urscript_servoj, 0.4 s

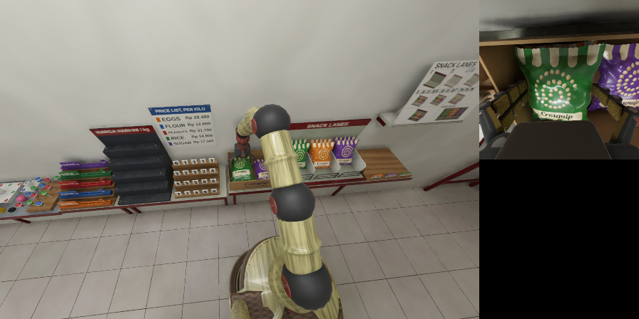R joints -8 51 2 87 6 50 4, 649 113 911, -19 5 -98, -1 -100 -5, 132. Torso joints 307. Base. Head -6 53. Camera 55 185 1790, 60 -6 -80, -10 -100 0
servoj([-0.1460, 0.8890, 0.0369, 1.5263, 0.1017, 0.8671, 0.0752])
rq_move(0)
set_torso([0.307])
set_base([0.000, 0.000, 0.0000])
set_head([-0.0995, 0.9209])

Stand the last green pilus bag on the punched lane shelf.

servoj([-0.1573, 0.8898, 0.0407, 1.5266, 0.0680, 0.8589, 0.1133])
rq_move(48)
set_base([0.000, 0.000, 0.0002])
